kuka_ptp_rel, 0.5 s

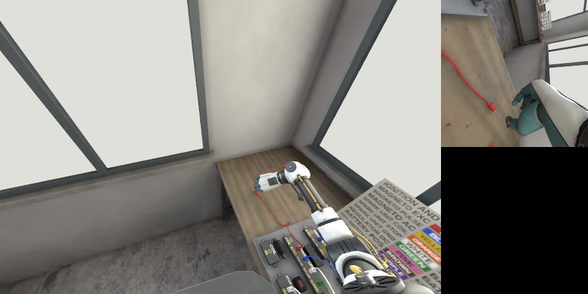R joints 12 38 86 81 -75 -115, 495 -356 76, 58 8 -81, -14 99 0, 13, tips 15 27 124, 15 67 125, 6 43 74, -10 40 66, -22 39 60. Torso joints 442. Base. Camera 84 -41 738, 75 -19 -63, -25 -97 -1

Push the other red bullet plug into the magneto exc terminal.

PTP_REL {A1 0.34, A2 -0.37, A3 -0.78, A4 0.25, A5 0.06, A6 -1.53}
GRIP(13.0)
